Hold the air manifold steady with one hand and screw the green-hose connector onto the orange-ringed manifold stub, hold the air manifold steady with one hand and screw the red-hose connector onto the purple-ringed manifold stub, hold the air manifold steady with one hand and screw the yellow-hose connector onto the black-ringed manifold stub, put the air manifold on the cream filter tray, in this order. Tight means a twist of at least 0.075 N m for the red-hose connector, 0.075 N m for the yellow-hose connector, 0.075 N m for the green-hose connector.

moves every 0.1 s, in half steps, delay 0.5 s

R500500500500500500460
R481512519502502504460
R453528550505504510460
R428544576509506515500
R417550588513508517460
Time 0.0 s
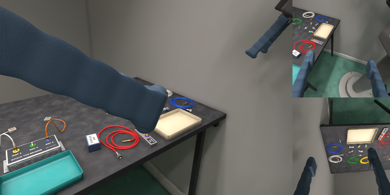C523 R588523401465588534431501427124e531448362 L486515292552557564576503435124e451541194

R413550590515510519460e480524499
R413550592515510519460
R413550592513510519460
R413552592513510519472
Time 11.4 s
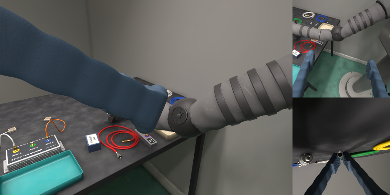C523 R482597457528553580406500534006e524555348 L486515292552556564576503435124e451541194

R499408446502464498500e546564454
R495434436502458500500e562572463
R492462425502456500500e576574472
R490488419502454500500e589576481
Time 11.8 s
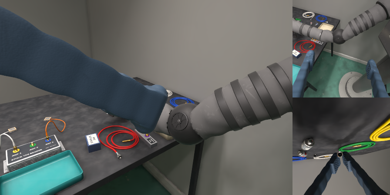C523 R482586454522554581404500527006e523558340 L486515292552556564576503435124e451541194

R488504415500454498500e599574491
R487514413500452498500e595564487
R487518413500452500500
R490526419500458500500
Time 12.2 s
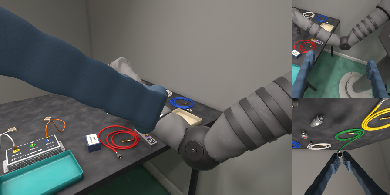C523 R482573444503553585400500503006e533569332 L486515292552556564576503435124e451541194

R496536430498466500500
R503556444498476500500
R510568454
R514578463500494500500
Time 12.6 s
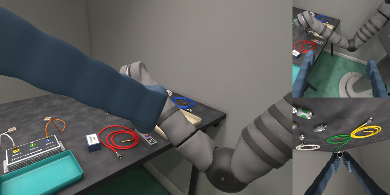C523 R480574429479553582403500475006e549581329 L486515292552556564576503435124e451541194

R514578471
R511568479
R509554484
R504540492
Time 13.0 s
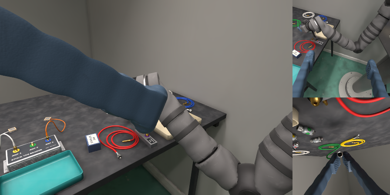C523 R480582418466553578409500460006e560587323 L486515292552556564576503435124e451541194

R502528496
R500516500
hold
R500504500
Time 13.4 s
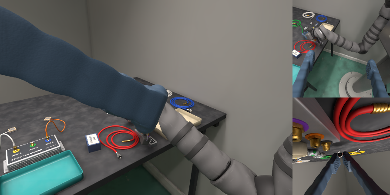C523 R482594414465553578409500459006e568589318 L486515292552556564576503435124e451541194

hold
hold
R500504500500500500520
hold
